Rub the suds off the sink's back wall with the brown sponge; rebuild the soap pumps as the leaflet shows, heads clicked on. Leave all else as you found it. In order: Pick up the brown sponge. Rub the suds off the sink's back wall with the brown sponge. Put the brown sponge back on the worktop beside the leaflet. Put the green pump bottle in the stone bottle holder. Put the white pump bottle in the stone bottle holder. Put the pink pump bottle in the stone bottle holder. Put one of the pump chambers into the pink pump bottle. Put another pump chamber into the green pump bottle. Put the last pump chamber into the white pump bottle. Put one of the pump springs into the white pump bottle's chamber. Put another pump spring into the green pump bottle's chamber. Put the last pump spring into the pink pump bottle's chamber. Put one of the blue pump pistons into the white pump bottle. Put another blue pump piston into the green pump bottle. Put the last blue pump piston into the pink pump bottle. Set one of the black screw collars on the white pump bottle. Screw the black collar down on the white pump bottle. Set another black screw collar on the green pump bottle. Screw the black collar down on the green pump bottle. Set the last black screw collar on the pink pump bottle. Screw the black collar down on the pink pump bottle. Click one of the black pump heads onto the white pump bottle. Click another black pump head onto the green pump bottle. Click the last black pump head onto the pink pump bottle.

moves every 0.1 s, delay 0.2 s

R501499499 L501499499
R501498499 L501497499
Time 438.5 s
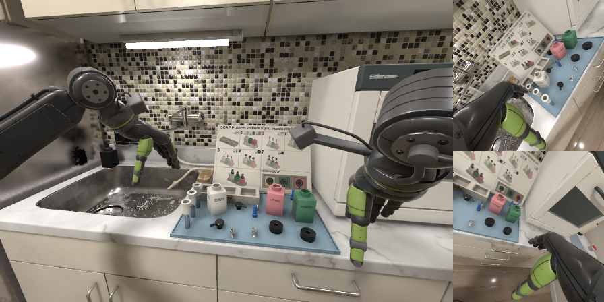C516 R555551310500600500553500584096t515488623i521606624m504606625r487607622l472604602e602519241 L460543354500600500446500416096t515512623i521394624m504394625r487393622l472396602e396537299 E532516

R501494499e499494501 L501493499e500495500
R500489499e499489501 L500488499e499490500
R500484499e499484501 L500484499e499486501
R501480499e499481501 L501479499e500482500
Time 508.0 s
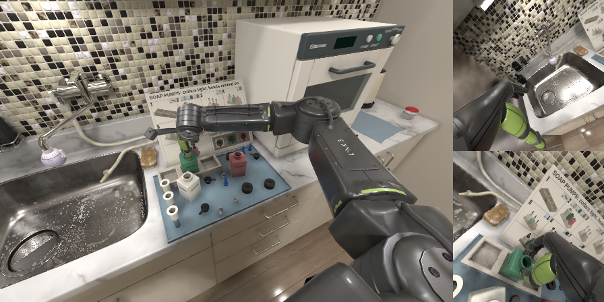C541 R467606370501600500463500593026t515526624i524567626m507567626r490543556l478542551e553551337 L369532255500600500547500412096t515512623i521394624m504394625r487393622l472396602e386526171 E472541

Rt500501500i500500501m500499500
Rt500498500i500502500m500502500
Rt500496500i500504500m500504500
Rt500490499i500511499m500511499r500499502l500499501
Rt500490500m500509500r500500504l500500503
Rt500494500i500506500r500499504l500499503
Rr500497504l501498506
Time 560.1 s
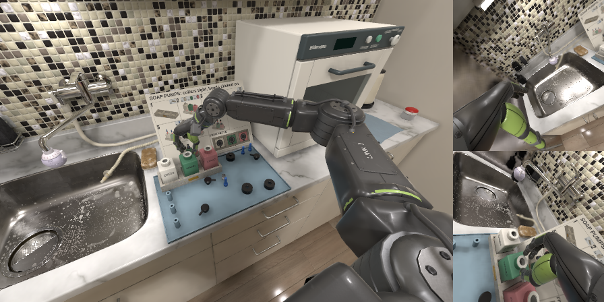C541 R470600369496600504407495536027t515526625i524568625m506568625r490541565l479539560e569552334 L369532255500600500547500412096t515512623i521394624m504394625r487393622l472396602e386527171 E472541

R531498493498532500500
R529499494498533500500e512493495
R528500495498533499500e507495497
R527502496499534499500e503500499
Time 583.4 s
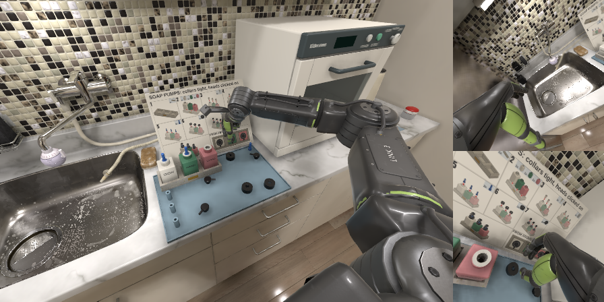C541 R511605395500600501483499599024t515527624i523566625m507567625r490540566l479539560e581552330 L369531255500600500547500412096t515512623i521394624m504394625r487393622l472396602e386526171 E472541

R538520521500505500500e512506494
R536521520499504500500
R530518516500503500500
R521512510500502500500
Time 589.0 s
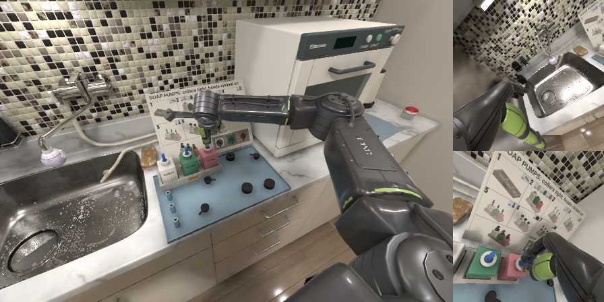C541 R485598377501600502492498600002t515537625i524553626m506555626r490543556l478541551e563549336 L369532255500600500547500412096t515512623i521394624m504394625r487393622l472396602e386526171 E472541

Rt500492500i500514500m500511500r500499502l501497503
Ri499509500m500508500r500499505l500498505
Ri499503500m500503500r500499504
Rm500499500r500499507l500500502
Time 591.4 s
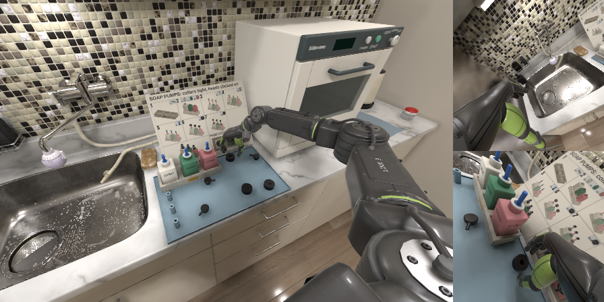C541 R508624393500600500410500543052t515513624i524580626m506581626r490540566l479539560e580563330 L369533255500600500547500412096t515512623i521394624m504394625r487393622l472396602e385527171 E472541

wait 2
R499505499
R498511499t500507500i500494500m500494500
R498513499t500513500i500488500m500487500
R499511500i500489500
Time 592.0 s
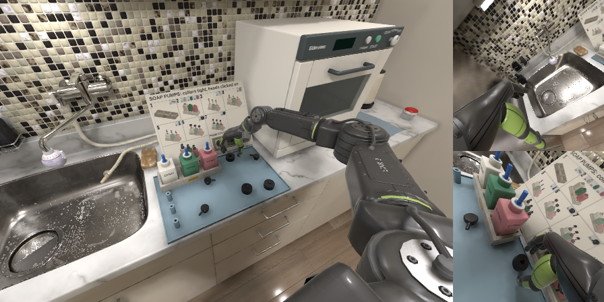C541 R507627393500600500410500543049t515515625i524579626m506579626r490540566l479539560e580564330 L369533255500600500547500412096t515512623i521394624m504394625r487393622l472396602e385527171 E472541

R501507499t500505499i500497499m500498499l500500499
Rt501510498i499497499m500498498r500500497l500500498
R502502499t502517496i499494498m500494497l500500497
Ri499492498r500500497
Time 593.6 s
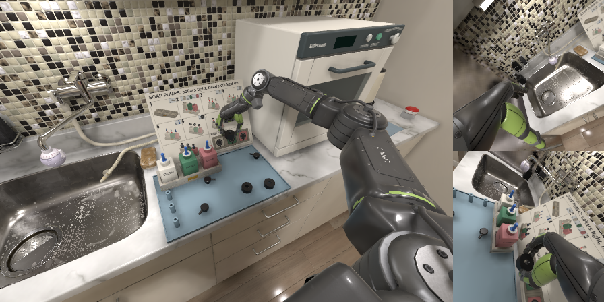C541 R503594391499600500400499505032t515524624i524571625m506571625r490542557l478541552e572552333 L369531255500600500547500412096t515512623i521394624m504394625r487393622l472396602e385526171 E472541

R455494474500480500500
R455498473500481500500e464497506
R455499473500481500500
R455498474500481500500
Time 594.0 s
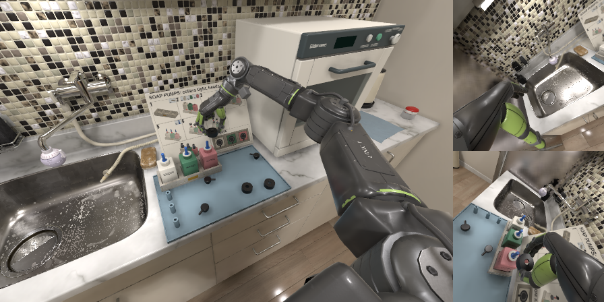C541 R482590379500600500404500471032t515524624i524571625m506571625r490543556l478542551e558552336 L369532255500600500547500412096t515512623i521394624m504394625r487393622l472396602e386526171 E472541

R455500473500482500500
R455500473500484500500
R457500474500485501500e455497493
R460501476500487501500e456496491
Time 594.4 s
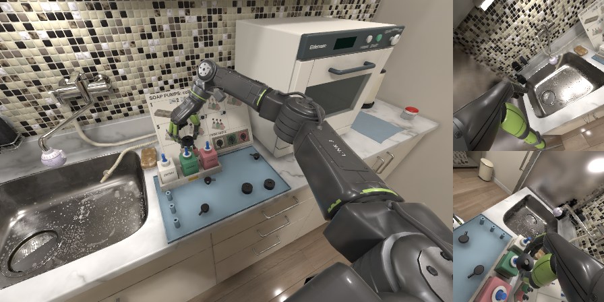C541 R464591369500600499414500449032t515524624i524571625m506571625r490543556l478542551e539552336 L369532255500600500547500412096t515512623i521394624m504394625r487393622l472396602e386526171 E472541

R470500482501491500500
R482500488501495500500
R493499495500498501500
hold
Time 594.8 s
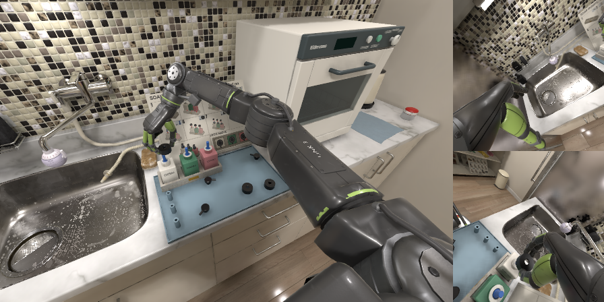C541 R450591361500600500423500436032t515524624i524571625m506571625r490543556l478542551e525550333 L369532255500600500547500412096t515512623i521394624m504394625r487393622l472396602e386526171 E472541

hold
hold
hold
R501504498
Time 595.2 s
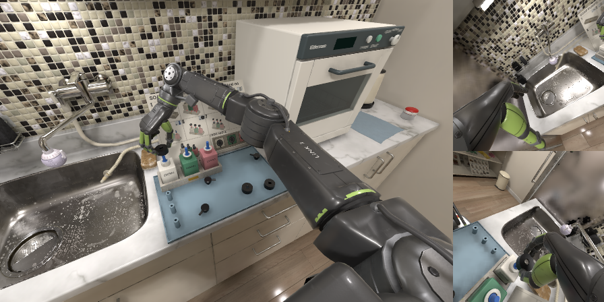C541 R449591361499600499423499436032t515524624i524571625m506571625r490543556l478542551e524550333 L369532255500600500547500412096t515512623i521394624m504394625r487393622l472396602e386526171 E472541

R501509498
R502515499
R502518500500500500500
R502517499
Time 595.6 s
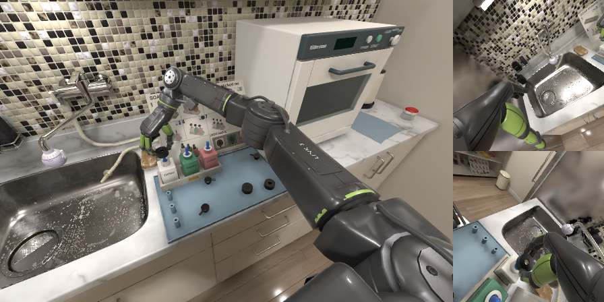C541 R449595360500600499423499436032t515524624i524571625m506571625r490543556l478542551e524553333 L369532255500600500547500412096t515512623i521394624m504394625r487393622l472396602e386526171 E472541

R501514499
R501510499
R502507499
R502503499
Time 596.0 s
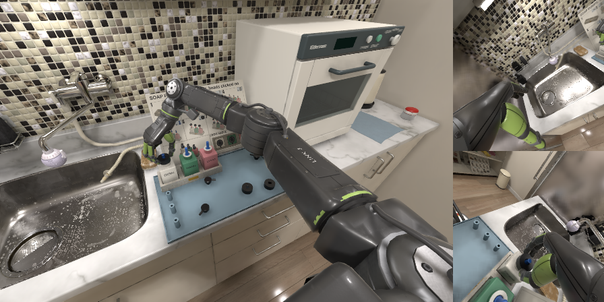C541 R449603360500600499423499436032t515524624i524571625m506571625r490543556l478542551e524557333 L369532255500600500547500412096t515512623i521394624m504394625r487393622l472396602e386526171 E472541

hold
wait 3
R503500499
hold
hold
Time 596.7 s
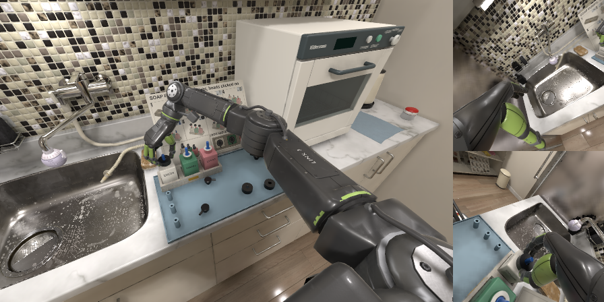C541 R449603360500600499423499436032t515524624i524571625m506571625r490543556l478542551e525557333 L369532255500600500547500412096t515512623i521394624m504394625r487393622l472396602e386526171 E472541

hold
R502500500500510499500t501518495i498490498m500492498
R502500500500528499500t501519495m500491498
R502500499500541500500
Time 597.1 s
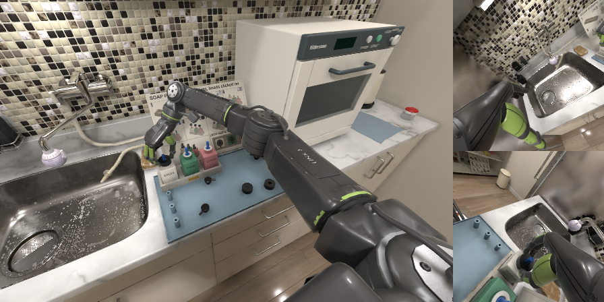C541 R450603361500600500419500441032t515524624i524571625m506572625r490543556l478542551e527557334 L369532255500600500547500412096t515512623i521394624m504394625r487393622l472396602e386526171 E472541

R502500498500545500500
R502500498500546500500
R501500498500546500500
R500500498500545500500
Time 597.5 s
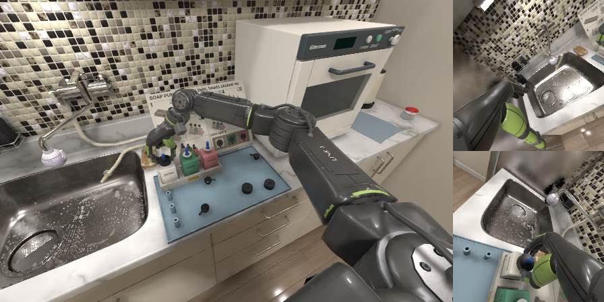C541 R449603360501600499401501511032t514524624i524571625m506572625r490543556l478542551e544556337 L369532255500600500547500412096t515512623i521394624m504394625r487393622l472396602e386526171 E472541

R500500498500545500500
R501500499500546500500
R501500499500546500500
R500500499500546500500
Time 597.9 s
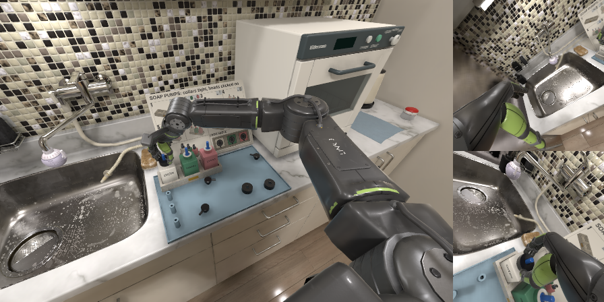C541 R449603360500600499424501565032t514524624i524571625m506572625r490543556l478542551e545549337 L369532255500600500547500412096t515512623i521394624m504394625r487393622l472396602e386526171 E472541

R500500500500546499500t504518495
R500500500500546499500
R501500499500546499500
R501499499500541499500t502513497i499493498m500494498
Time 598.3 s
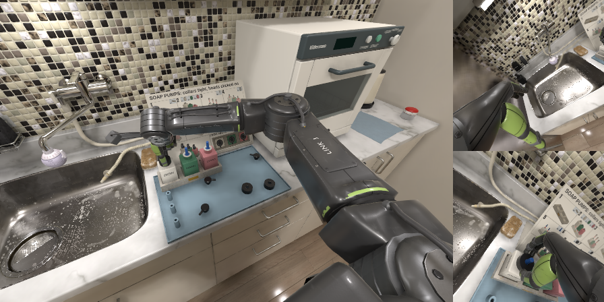C541 R449604361499600499492501600032t515524624i524571625m506572625r490543556l478542551e531549335 L369532255500600500547500412096t515512623i521394624m504394625r487393622l472396602e386526171 E472541

R501499499500523499500t500504500i500498500m500498500
R501499499500501499500t499499500i500501500m500501500
R502500499500478500500t499497500i500503500m500503500
R502500499500462500500t500496500i500505500m500505500
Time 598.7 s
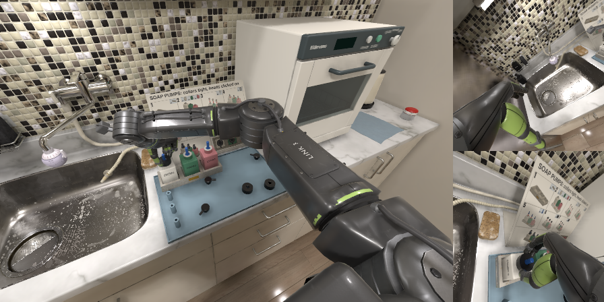C541 R449603361500600499518501598034t515523624i524572625m506572625r490543556l478542551e523550332 L369532255500600500547500412096t515512623i521394624m504394625r487393622l472396602e386526171 E472541

R503499499500456500500
R502498499500455501500t500497500m500502500r500499502l500499501
R501498498499454501500r500497503l501498504
R501498499499454501500t500498500r500498506l500499503
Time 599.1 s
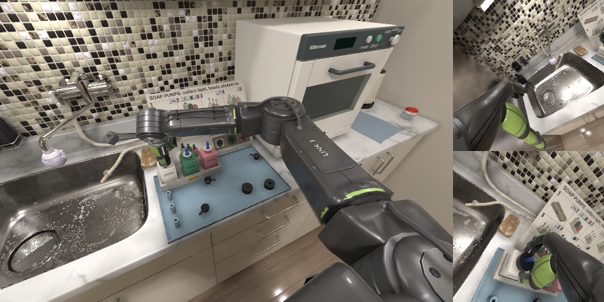C541 R449604360501600499449501586043t515519624i524576625m506577625r490542557l478542552e538551336 L369532255500600500547500412096t515512623i521394624m504394625r487393622l472396602e386526171 E472541

R502498500500455501500i499500500r500499504l501498505
R502498500500455502500r500500503l500500503
R502498501500455502500r500500502l500500503
R502499502500455501500r500500502l500500502
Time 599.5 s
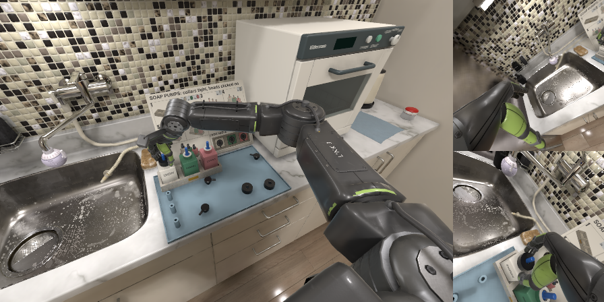C541 R449604360501600499409501541045t515517624i524576625m506577625r490540562l479540556e547555337 L369532255500600500547500412096t515512623i521394624m504394625r487393622l472396602e386526171 E472541

R502499501500455501500r500500502
R501499500500454501500t500505500i500495500m500495500r500500503l501499502
R501499500500454500500
R501499500500455500500t500505500i500495500m500495500
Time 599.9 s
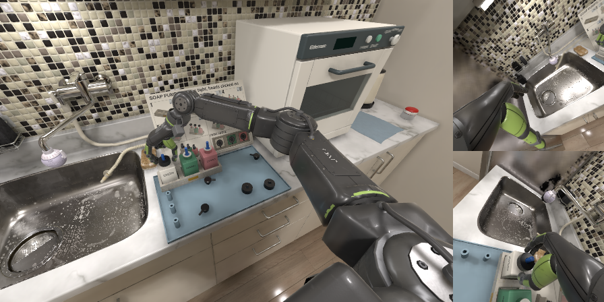C541 R449604360501600499406500465040t515519624i523574625m506575625r490540565l479539559e539560336 L369532255500600500547500412096t515512623i521394624m504394625r487393622l472396602e386526171 E472541

R502498499500470501500t500504500i500495500m500495500
R502498499500490501500t500501500i500499500m500499500
R503499500501513500500t501509498i500497499m500497498r500501499l500500499
R503500500501534499500t501517496i499494498m500493497r500500497l500500497
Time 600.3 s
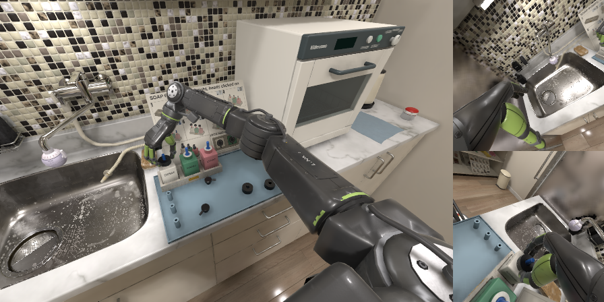C541 R450604360500600499424499435035t515521625i523570626m506572626r490540566l479539560e524559332 L369532255501600500547500412096t515512623i521394624m504394625r487393622l472396602e386526171 E472541

R503501500500544499500t501520495i499492498m500491497
R501500499500546500500t502518495i499492498r500500497l501500497
R500501499501546500500i499490498m500489497r500500497l501501498
R500501499500546500500r500500497l501501498
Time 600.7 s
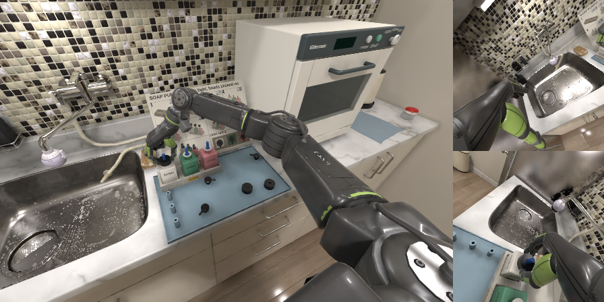C541 R449604360501600499400501497032t515524624i524570625m506572625r490540562l479539556e541561336 L369532255500600500547500412096t515512623i521394624m504394625r487393622l472396602e386526171 E472541

R501501499500546500500r500500497l500500498
R502501499500545500500
R502501499500545500500t502518496i499491498m499489497r500501497l500500498
R501501499501546499500
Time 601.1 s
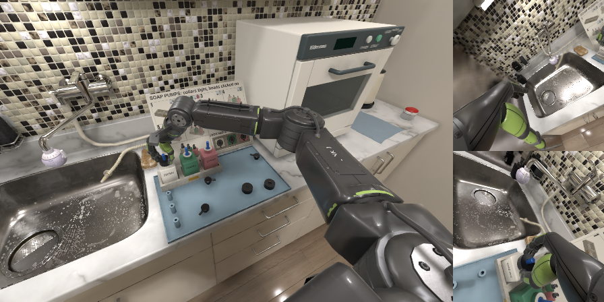C541 R449604360500600499416501554032t515524624i524570625m507572625r490540559l479540554e546557337 L369532255500600500547500412096t515512623i521394624m504394625r487393622l472396602e386526171 E472541

R501501499501546499500
R501501500500546499500r499501499l500501499
R501501500500546499500
R501500500500546499500
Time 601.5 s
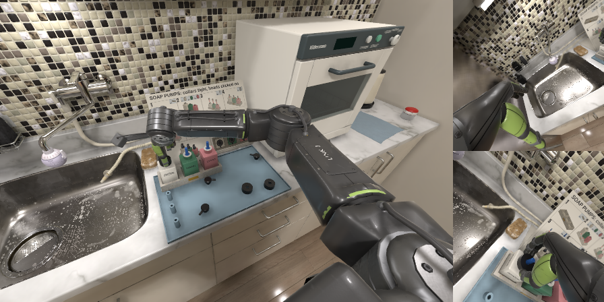C541 R449604360499600499479501598032t515524624i524570625m506572625r490541557l479541552e535556336 L369532255500600500547500412096t515512623i521394624m504394625r487393622l472396602e386526171 E472541

R501500499500538499500t501511498i499495499m500494499
R502500499501519499500t500502500i500499500m500499500
R502500499501496499500t500498500i500502500m500502500
R503500499500474500500t500497500i500504500m500504500
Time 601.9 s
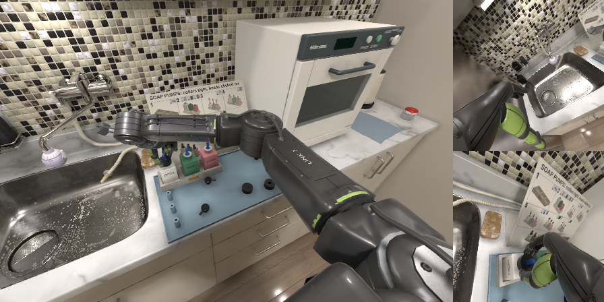C541 R449604360500600500520500598034t515523624i524570625m506572625r490541557l478541552e522557332 L369532255500600500547500412096t515512623i521394624m504394625r487393622l472396602e386526171 E472541

R503500499499460500500t500495500i500505500m500505500r500499502l500499501
R502499499499455501500t500494500i500505500r500499504
R501498499500454501500t500496500m500501500l501499505
R501497499500454501500t500499500r500501505l501499505
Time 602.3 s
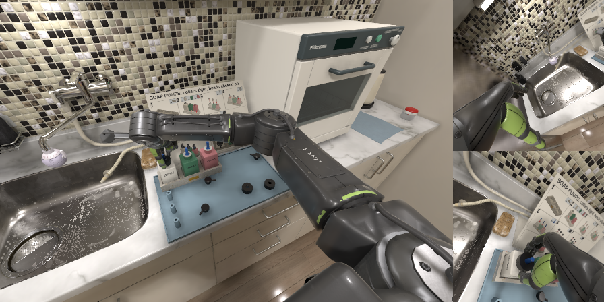C541 R449604360500600499470501595043t515518624i524576625m506577625r490540559l478540553e534558335 L369532255500600500547500412096t515512623i521394624m504394625r487393622l472396602e386526171 E472541

R502497499500454501500
R502497500500454501500i500499500r500501503
R502498500500454502500r500500502l500500502
R502498501500455502500
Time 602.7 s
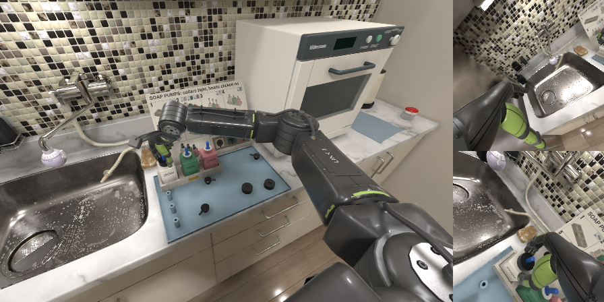C541 R449604360502600499411502546045t515517624i524577625m506577625r490541564l479539558e546560337 L369532255500600500547500412096t515512623i521394624m504394625r487393622l472396602e386526171 E472541

R502498501500455501500
R501498500500454501500r500499501
R501498500500454501500t500505500i500495500m500495500
R501498501500455501500
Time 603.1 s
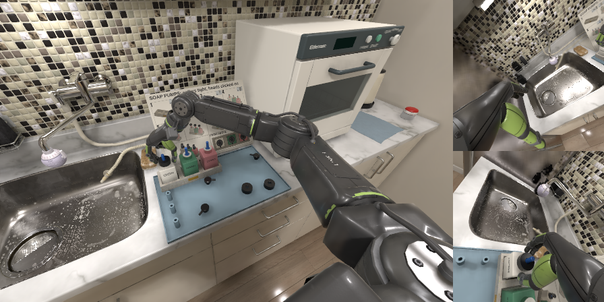C541 R449604360501600499402501479045t515517624i524576625m506577625r490541566l479539559e541563336 L369532255500600500547500412096t515512623i521394624m504394625r487393622l472396602e386526171 E472541

R501499501500457501500t500505500i500496500m500495500
R502499499500473501500t500504500i500496500m500495500
R502499499501493500500t500499500i500495500m500499500
Rt500504499i499499500m500499499
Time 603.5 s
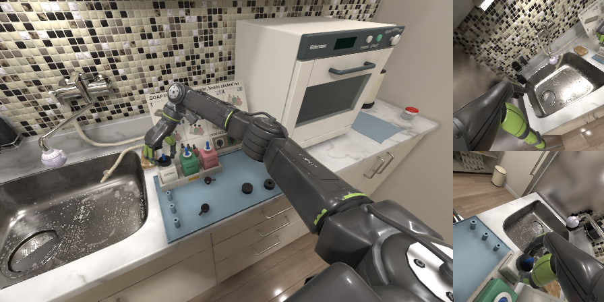C541 R450604360500600499424499435035t515521625i524571625m506571626r490540566l479539559e524561332 L369532255501600500547500412096t515512623i521394624m504394625r487393622l472396602e386526171 E472541

R504499500t501512497i499497499m500496498r500500498l500500498
Rt501516497i499496499m500494498r500500497l501500497
Rt501514497m500493498r500500497
R500500499500502500500t500515497i499492499m500491498r500500497l501501497
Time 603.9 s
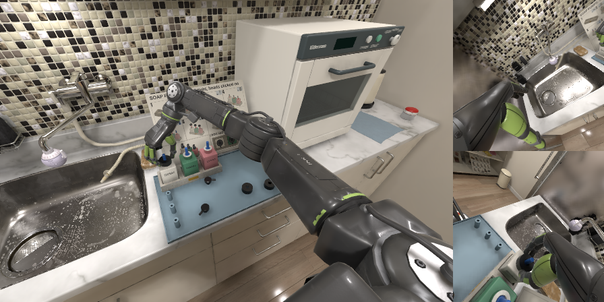C541 R450603360500600500423500436033t516523624i524571625m506572625r490540564l479539558e524561332 L369532255500600500547500412096t515512623i521394624m504394625r487393622l472396602e386526171 E472541

R501500500500517500500t501525493i498487497m500486496r500500497
R502500500500535500500t502530490i498484496m499484495r500500497l500500498
R503500499500544500500t504532489i498485495m499484494r500500497l500500498
R503500499500546500500t505534487i498483495m499482493l500500498
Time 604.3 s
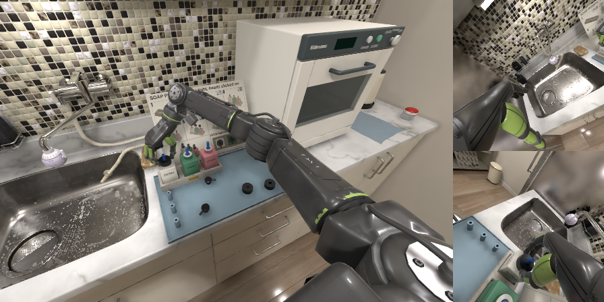C541 R450604360501600500406501466031t514524624i524570625m506571625r490540560l479540554e534564334 L369532255501600500547500412096t515512623i521394624m504394625r487393622l472396602e386526171 E472541

R502501499500546500500t505535486i498482494m500481492r500501497l500501498
R501501498500545500500m500481493
R501501498500545500500t505532488i497484495m500483493l500501499
R501501499500546500500t504530490i497486496m500484495r500501499l500501499
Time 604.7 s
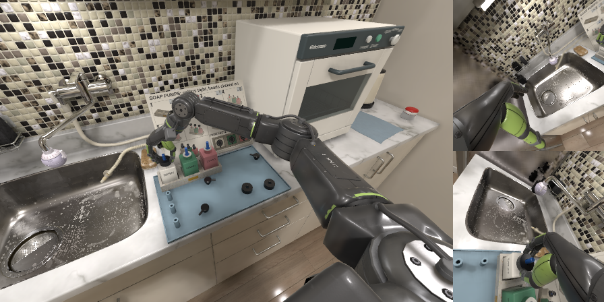C541 R449604360501600499403501526030t514525624i525569625m505571625r490541557l478541552e546564336 L369532255500600500547500412096t515512623i521394624m504394625r487393622l472396602e386526171 E472541

R502501500500546499500t504527491i497487496m500485495
R502501500500546499500t503524493i498487497m501487496r500501499
R501501500500546499500t503523493i498488497r499501499
R501501500500546499500t503522493m500488496r499502499
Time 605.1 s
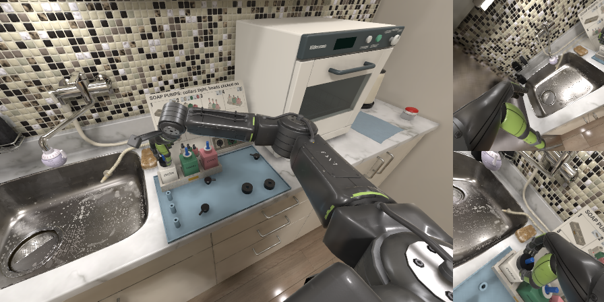C541 R449604360500600499450501586031t515524624i524570625m506571625r490542556l478542551e541562336 L369532255500600500547500412096t515512623i521394624m504394625r487393622l472396602e386526171 E472541

R502501500501546499500
R502500499501546499500t502525493i498487497m500487496
R502500499500535499500t501513497i499494499m500493498r500499500
Rt499500500i500499500m501500500r500499500
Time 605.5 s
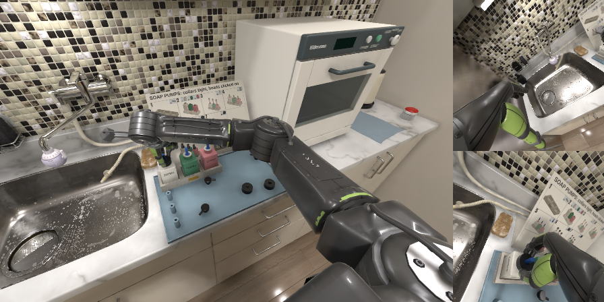C541 R449604361499600500508500600031t516524624i524570625m506571625r490543556l478542551e525563333 L369532255500600500547500412096t515512623i521394624m504394625r487393622l472396602e386526171 E472541

R502501499500492499500t500498500i500502500m500502500
R502501499500470500500t500496500i500504500m500504500
R503500499499458500500t500493500i500507500m500506500r500499502l500499501
R502499499500455500500i499506500m500506500r501497503l500500503
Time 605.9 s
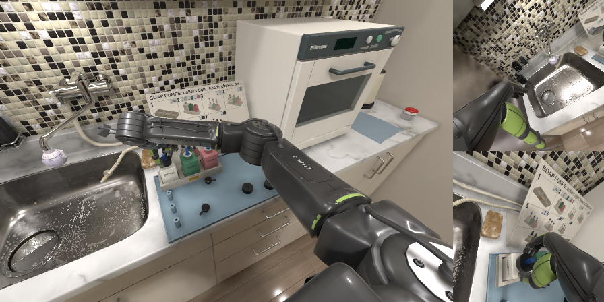C541 R449605360500600499492501600038t515520624i525574625m506574625r490542556l478542551e527564333 L369532255500600500547500412096t515512623i521394624m504394625r487393622l472396602e386526171 E472541

R501497499500454501500t500497500i499502500m500502500r500499506l500499503
R501496499500454501500m500499500r500499504l501498505
R502496499500454501500r500500503l501499503
R502497500499454501500r500500502l500500503
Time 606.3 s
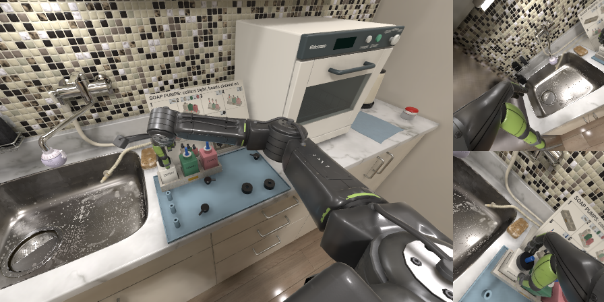C541 R449604360501600499430501571046t515516624i524577625m506577625r490540562l478540556e542565336 L369532255500600500547500412096t515512623i521394624m504394625r487393622l472396602e386526171 E472541

R502498501500455501500r500500502l500500502
R501498501500455502500r500500502
R501498501499455502500r500500502l501500501
R501498501500455501500r500500502l501500501
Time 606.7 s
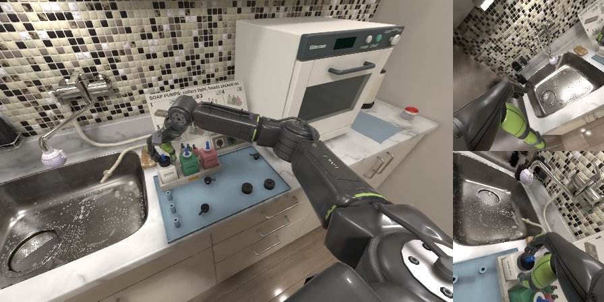C541 R449604360501600499402501519046t515516624i524577625m506577625r490540564l478540558e545566336 L369532255500600500547500412096t515512623i521394624m504394625r487393622l472396602e386526171 E472541

R501498500500454501500t500512500i500488500m500488500
R501498500500454501500
R502499499501459501500t500511500i500493500m500493500
R502499499501478500500t501512497i499497498m500497497r500500499
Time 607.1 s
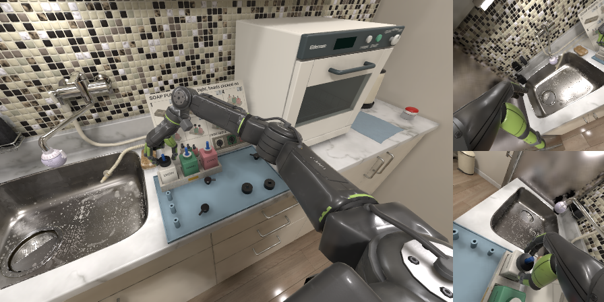C541 R449604360500600499417499445034t515521625i524570626m506570626r490540566l479539559e530565333 L369532255500600500547500412096t515512623i521394624m504394625r487393622l472396602e386526171 E472541

R502500500500500500500t502529490i498489496m500489494r500500497l500500498
R503500500500522500500t504542481i497480493m499481491
R503500500501539499500i497478493m499480491r500500497l501500497
R503500499500545500500t505541481i497475492m500476490r500500497
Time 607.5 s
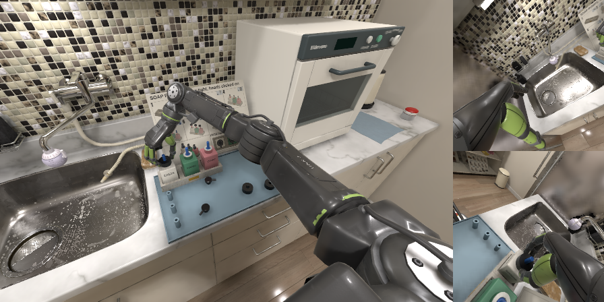C541 R450604360500600499415500447031t515525624i524571625m506571625r490540563l479540558e529565333 L369532255500600500547500412096t515512623i521394624m504394625r487393622l472396602e386526171 E472541

R501500499500546500500l501500498
R501501498500546500500r500500497l500500498
R501502498500546500500
R501502499500546500500t508541482i495478493m498477491r500501497l500500498
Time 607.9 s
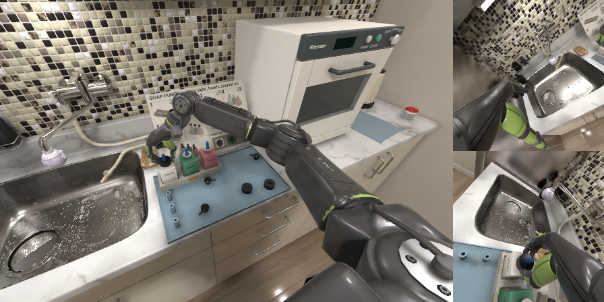C541 R449604360500600499402501522030t512525624i526569625m508571625r490540560l479540554e544568335 L369532255500600500547500412096t515512623i521394624m504394625r487393622l472396602e386527171 E472541

R501501500500546499500
R501501500500546499500t510539483i495480494m498478492l500501498
R501501500501546499500t509538484m498479492r499501499
R501501499501546499500
